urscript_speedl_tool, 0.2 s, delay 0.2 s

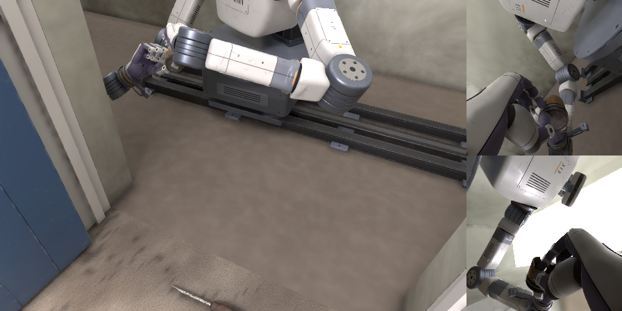R -166 414 845, 78 -19 -60, 33 -69 65, 0, tips 17 33 123, 18 49 121, 6 45 63, -10 43 56, -22 41 51. L -151 387 815, -50 74 45, -14 44 -89, 1, tips 18 -35 105, 19 -59 107, 7 -43 68, -10 -41 60, -21 -40 55. Base. Camera 746, 0 67 74, 100 -1 0

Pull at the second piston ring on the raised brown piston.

speedl(in_tool([0.000, 0.000, 0.000, 0.00, 0.00, 0.00]), a=5) # right
rq_move(255) # right
set_thumb([0.000, 0.000, 0.000]) # right
set_index([0.002, -0.003, -0.007]) # right
set_middle([0.000, 0.000, 0.000]) # right
set_ring([0.000, 0.000, 0.000]) # right
set_little([0.000, 0.000, 0.000]) # right
speedl(in_tool([-0.002, 0.003, 0.008, 0.00, 0.00, 0.00]), a=5) # left
rq_move(255) # left
set_thumb([0.000, 0.000, 0.000]) # left
set_index([0.000, 0.000, 0.000]) # left
set_middle([0.000, -0.005, -0.002]) # left
set_ring([0.001, 0.001, 0.005]) # left
set_little([-0.003, 0.005, 0.009]) # left
set_base([0.000, 0.000, 0.00])
